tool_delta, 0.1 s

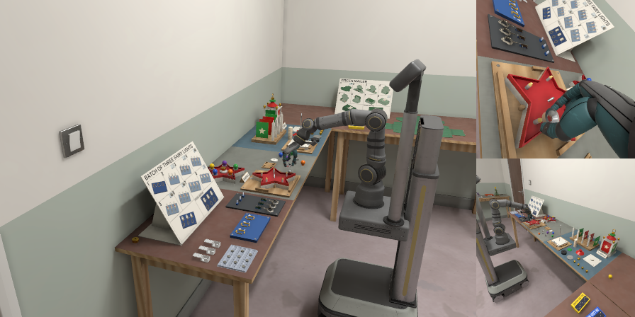R 251 759 1841, 0 100 0, -96 0 -26, 13, tips 13 22 104, 13 57 105, 5 37 55. Base. Camera 1640, 0 37 93, 100 1 0

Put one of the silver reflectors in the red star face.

R498509518500500500487t500505499i501495499m500500500
